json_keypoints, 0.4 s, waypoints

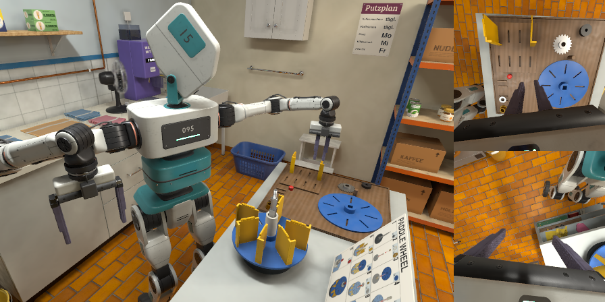R 328 -383 260, 0 0 -100, 0 100 0, 128. L 345 580 208, 0 -1 -100, 81 59 0, 26. Base. Camera 974 -443 768, -72 54 -44, 59 80 3
{"right": {"points": [327.7, -383.2, 380.3, 327.7, -457.0, 260.2, 327.8, -309.0, 260.5]}, "left": {"points": [345.0, 581.1, 328.2, 363.9, 594.0, 208.1, 326.4, 566.8, 208.2]}, "base": [0.0, 0.0, 0.000]}

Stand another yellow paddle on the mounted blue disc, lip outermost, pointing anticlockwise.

{"right": {"points": [327.8, -383.0, 380.3, 327.8, -457.0, 260.3, 327.8, -309.0, 260.4]}, "left": {"points": [278.3, 722.5, 286.9, 298.9, 732.6, 166.9, 257.4, 712.1, 167.0]}, "base": [0.1, 0.0, 0.000]}
